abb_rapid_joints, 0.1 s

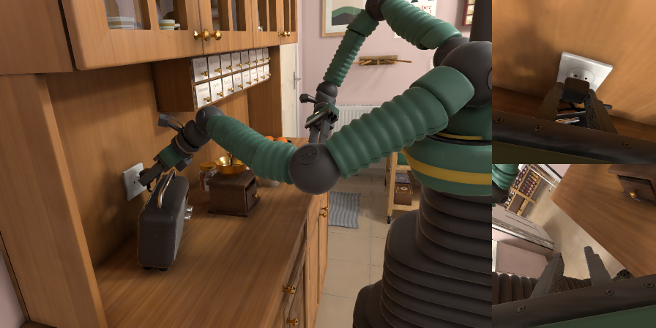R joints 40 53 25 111 -141 -56 73, 414 -106 1032, -9 85 -52, 79 -26 -56, 34. L joints 38 120 114 77 23 -61 42, 787 248 1019, 78 9 -62, 14 -99 4, 35. Torso joints 776. Base. Camera 143 913 1353, 43 -84 -33, -90 -44 -6
T_ROB_R: MoveAbsJ [40.0,53.4,24.7,110.6,-141.4,-56.0,72.7], vmax, fine, tool0;
T_ROB_R: g_MoveTo 34.3;
T_ROB_L: MoveAbsJ [37.9,120.4,114.5,76.6,23.3,-60.5,41.6], vmax, fine, tool0;
T_ROB_L: g_MoveTo 35.1;
Set_torso [775.6];
Set_base [0.0,0.0,0.0];

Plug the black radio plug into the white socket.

T_ROB_R: MoveAbsJ [40.1,53.5,24.7,110.6,-141.5,-56.0,72.6], vmax, fine, tool0;
T_ROB_L: MoveAbsJ [37.6,120.3,114.0,76.7,23.2,-60.6,41.2], vmax, fine, tool0;
T_ROB_L: g_MoveTo 25.0;
Set_base [0.1,0.1,0.0];
